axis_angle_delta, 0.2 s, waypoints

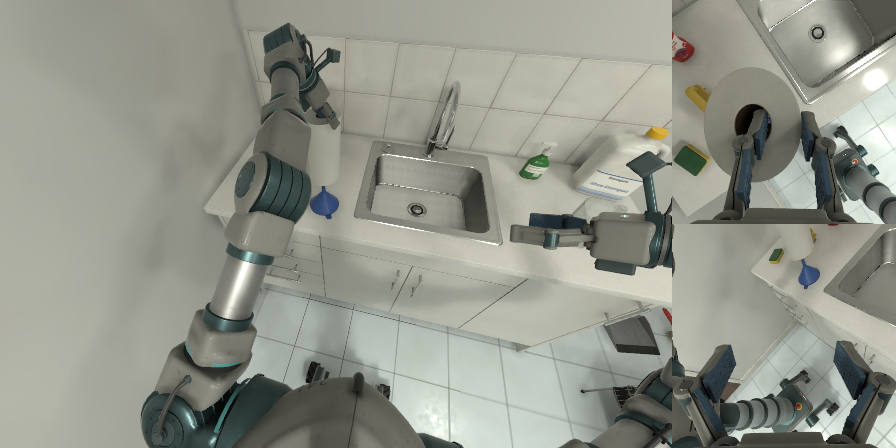R 400 -203 423, 34 78 -52, 72 -57 -39, 96. L 695 216 374, 41 -27 -87, -55 -84 0, 33. Base. Camera 80 18 755, 58 17 -80, 28 -96 0

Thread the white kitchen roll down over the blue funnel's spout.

right position: 0.0 0.0 0.0; rotation: -0.99 -0.09 0.07 0.1
left position: -0.1 0.5 -0.7; rotation: -0.08 1.00 -0.04 0.5; gripper: 2.5
base: 0.0 0.0 0.0
